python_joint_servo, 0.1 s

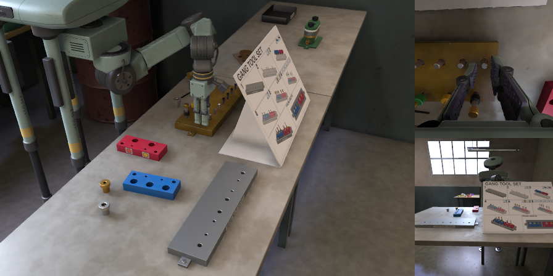R joints -66 104 68 128 66 98 -66, 570 -8 55, 0 0 -100, -1 -100 0, 24. Torso joints 569. Base. Camera 1071 -1065 767, -35 75 -56, 91 41 -1
arm.servo_j([-1.147, 1.808, 1.190, 2.228, 1.147, 1.717, -1.149])
arm.gripper.move(0.024)
torso.move(0.569)
base.move(0.000, 0.000, 0.000)

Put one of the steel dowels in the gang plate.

arm.servo_j([-1.150, 1.798, 1.209, 2.242, 1.167, 1.703, -1.152])
